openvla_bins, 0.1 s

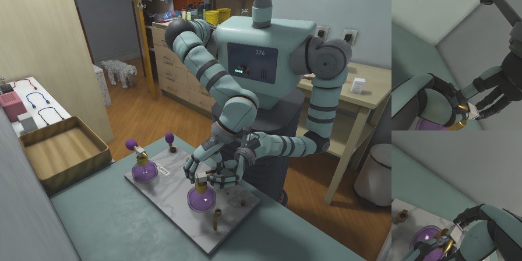R 26 118 638, 4 82 57, -95 20 -23, 63, tips 12 1 104, 20 77 105, 5 77 105. L 40 122 646, -98 10 -17, -19 -71 68, 4, tips 12 -31 105, 20 -49 105, 5 -46 105. Base. Camera 591, -4 -82 -57

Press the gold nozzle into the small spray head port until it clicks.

127 124 126 128 128 128 199 128 128 128 128 128 128 128 128 128 128 128 128 128 128 128 0 128 128 128 128 128 128 128 128 128 128 128 128
